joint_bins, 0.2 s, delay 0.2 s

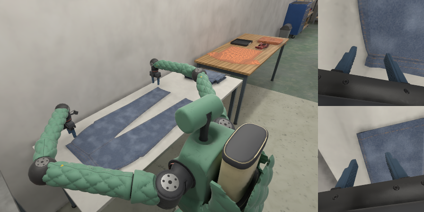R joints 110 46 -119 52 -70 87 -89, 962 -627 89, -1 0 -100, -100 -2 1, 59. L joints 103 40 -102 79 101 -88 -51, 928 292 69, 0 0 -100, -100 -3 0, 59. Torso joints 449. Base. Camera -236 599 955, 57 -60 -56, -74 -67 -5

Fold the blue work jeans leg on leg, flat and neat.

123 128 129 128 128 124 128 137 125 129 128 129 126 130 127 137 128 128 128 128
